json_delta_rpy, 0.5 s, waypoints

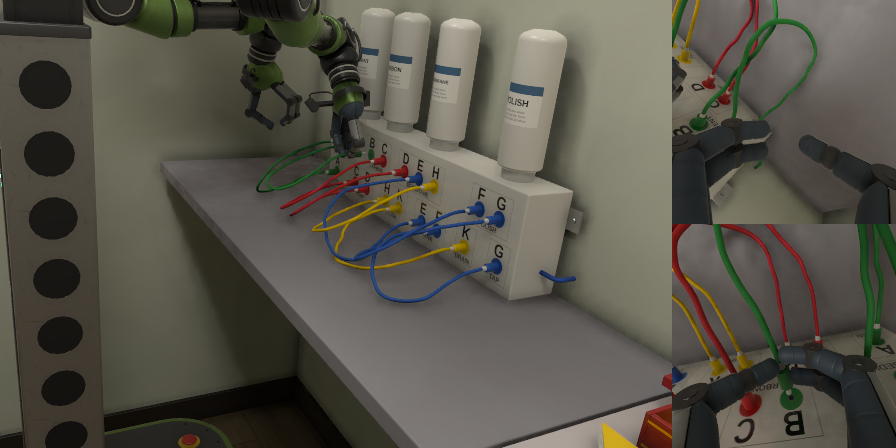R 459 80 117, 13 0 -99, 12 99 1, 3, tips 0 -13 129, 12 3 131, -12 11 131. L 379 261 140, 29 -26 -92, -53 76 -38, 26, tips 0 22 129, 12 -21 130, -12 -21 130. Base. Camera -188 -1060 436, 46 82 -34, 89 -46 9

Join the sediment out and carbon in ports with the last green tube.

{"right": {"position": {"x": 16.2, "y": 0.2, "z": -3.6}, "rotation": {"roll": -0.1, "pitch": 0.0, "yaw": -0.3}, "grip": 0.00, "thumb": {"thumb_x": 0.0, "thumb_y": 5.3, "thumb_z": -2.4}, "index": {"index_x": 0.0, "index_y": -5.1, "index_z": -3.2}, "middle": {"middle_x": 0.0, "middle_y": -5.0, "middle_z": -2.3}}, "left": {"position": {"x": 0.2, "y": 0.1, "z": -0.1}, "thumb": {"thumb_x": 0.0, "thumb_y": -0.1, "thumb_z": 0.1}, "index": {"index_x": 0.0, "index_y": -0.6, "index_z": -0.5}, "middle": {"middle_x": 0.0, "middle_y": 0.1, "middle_z": 0.1}}, "base": {"forward": -0.1, "left": 0.0, "turn_left": 0.0}}
